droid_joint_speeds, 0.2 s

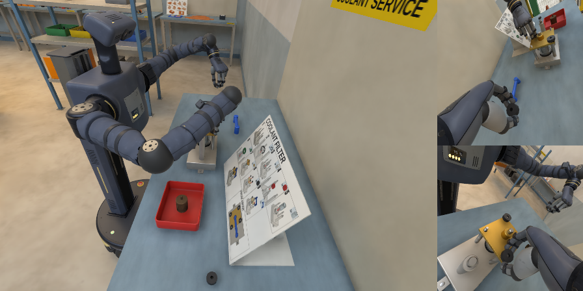R joints 93 29 -76 88 123 -85 -56, 475 -37 998, 0 0 -100, -47 88 0, 25, tips 15 24 124, 24 65 126, 7 64 126, -10 41 66, -22 39 60. L joints 113 85 -86 114 112 -77 -12, 428 334 1044, 0 0 -100, -71 71 0, 23, tips 15 -27 125, 24 -66 125, 6 -65 125, -10 -43 56, -22 -42 51. Torso joints 591. Base. Camera 571 -768 1497, -7 78 -62, 99 14 6

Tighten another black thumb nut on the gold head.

[0.23, 0.51, -0.29, 0.81, -0.53, 1.06, 1.77, 0.91, 0.002, 0.053, -0.009, -0.001, -0.036, -0.006, -0.002, 0.000, -0.006, 0.000, 0.000, -0.005, 0.004, 0.000, -0.011, 0.01, 0.00, 0.01, 0.02, 0.00, -0.01, 0.02, 0.92, 0.000, 0.000, 0.000, 0.000, 0.000, 0.000, 0.000, 0.000, 0.000, 0.000, 0.000, 0.000, 0.000, 0.000, 0.000, 0.000, 0.000, 0.000, 0.00]
